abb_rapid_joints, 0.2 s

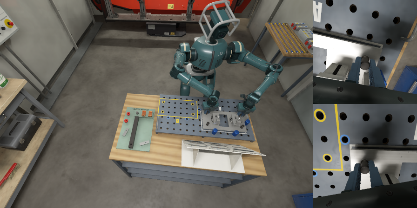R joints 106 16 -115 85 -72 71 -126, 491 -49 904, 0 1 -100, -15 99 1, 19. L joints 97 38 -101 87 -85 83 -138, 519 199 904, 0 0 -100, 11 99 0, 19. Torso joints 347. Base. Camera 1113 -424 1915, -57 -2 -82, 0 100 -3
T_ROB_R: MoveAbsJ [106.4,16.0,-115.1,85.4,-71.6,71.5,-125.5], vmax, fine, tool0;
T_ROB_R: g_MoveTo 18.6;
T_ROB_L: MoveAbsJ [96.5,38.4,-101.4,87.1,-84.5,82.8,-138.5], vmax, fine, tool0;
T_ROB_L: g_MoveTo 18.7;
Set_torso [347.2];
Set_base [0.0,0.0,0.0];

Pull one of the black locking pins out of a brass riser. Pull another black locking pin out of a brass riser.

T_ROB_R: MoveAbsJ [107.5,16.3,-114.4,85.5,-70.9,72.6,-125.7], vmax, fine, tool0;
T_ROB_R: g_MoveTo 0.0;
T_ROB_L: MoveAbsJ [97.5,38.6,-100.9,87.2,-83.9,83.9,-138.4], vmax, fine, tool0;
T_ROB_L: g_MoveTo 0.0;
